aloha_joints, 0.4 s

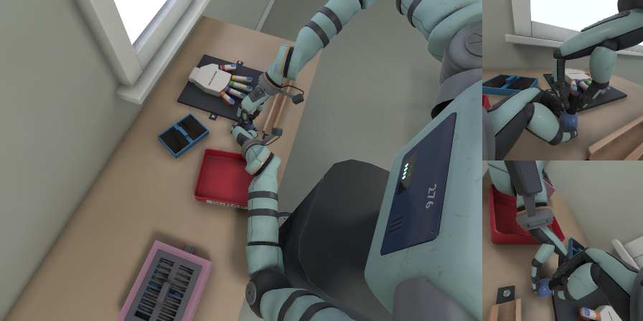R joints 67 72 -95 116 56 -26 39, 416 -198 863, 0 1 -100, 65 76 0, 9, tips 8 25 104, 20 45 105, 5 49 106. L joints 32 1 -59 78 3 -43 113, 416 -194 823, 2 -78 -63, -100 -3 1, 25, tips 13 -20 104, 17 -58 106, 3 -58 106. Torso joints 295. Base. Camera 268 227 1513, 15 -40 -90, -90 -44 5
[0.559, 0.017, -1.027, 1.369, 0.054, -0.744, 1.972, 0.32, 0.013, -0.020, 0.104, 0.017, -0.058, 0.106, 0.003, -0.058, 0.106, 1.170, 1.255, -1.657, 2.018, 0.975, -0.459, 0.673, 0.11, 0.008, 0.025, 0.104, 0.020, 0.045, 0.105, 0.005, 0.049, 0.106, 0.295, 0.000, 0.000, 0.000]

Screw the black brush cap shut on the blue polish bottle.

[0.554, 0.015, -1.025, 1.367, 0.046, -0.746, 1.975, 0.13, 0.015, -0.046, 0.095, 0.017, -0.038, 0.099, 0.004, -0.048, 0.102, 1.302, 1.235, -1.818, 1.977, 1.145, -0.326, 0.399, 0.20, 0.008, 0.021, 0.104, 0.020, 0.050, 0.105, 0.005, 0.054, 0.106, 0.295, 0.000, 0.000, 0.000]
